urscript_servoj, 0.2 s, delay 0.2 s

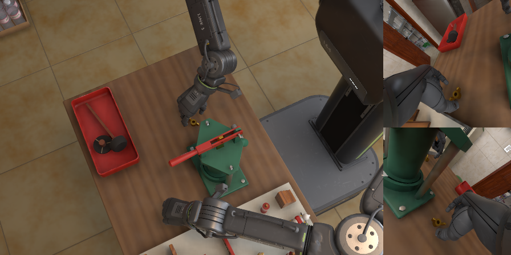R joints 98 42 -125 123 35 -56 91, 473 -114 44, 0 -1 -100, 97 24 0, 28, tips 12 12 104, 13 67 105, 6 36 62, -9 34 55, -18 33 50. L joints 75 35 -90 77 82 -42 -4, 622 112 43, 0 0 -100, -70 71 0, 28, tips 13 -12 104, 13 -67 105, 5 -37 62, -9 -34 56, -18 -32 50. Torso joints 646. Base. Camera 664 347 1148, -14 -36 -92, -90 43 -3
servoj([1.7084, 0.7255, -2.1793, 2.1421, 0.6103, -0.9723, 1.5941]) # right
rq_move(167) # right
set_thumb([0.012, 0.012, 0.104]) # right
set_index([0.013, 0.067, 0.105]) # right
set_middle([0.006, 0.036, 0.062]) # right
set_ring([-0.009, 0.034, 0.055]) # right
set_little([-0.018, 0.033, 0.050]) # right
servoj([1.3156, 0.6087, -1.5628, 1.3352, 1.4381, -0.7405, -0.0749]) # left
rq_move(168) # left
set_thumb([0.013, -0.012, 0.104]) # left
set_index([0.013, -0.067, 0.105]) # left
set_middle([0.005, -0.037, 0.062]) # left
set_ring([-0.009, -0.034, 0.056]) # left
set_little([-0.018, -0.032, 0.050]) # left
set_torso([0.646])
set_base([0.000, 0.000, 0.0000])

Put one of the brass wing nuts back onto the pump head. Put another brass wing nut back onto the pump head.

servoj([1.6545, 0.7149, -2.1826, 2.1109, 0.5559, -0.9625, 1.6135]) # right
rq_move(190) # right
set_thumb([0.012, 0.016, 0.104]) # right
set_index([0.013, 0.061, 0.105]) # right
set_middle([0.006, 0.036, 0.063]) # right
set_little([-0.018, 0.033, 0.049]) # right
servoj([1.2882, 0.5973, -1.5755, 1.3204, 1.3864, -0.7071, -0.0149]) # left
rq_move(194) # left
set_thumb([0.013, -0.018, 0.104]) # left
set_index([0.013, -0.062, 0.105]) # left
set_middle([0.005, -0.036, 0.062]) # left
set_base([0.000, 0.000, 0.0005])
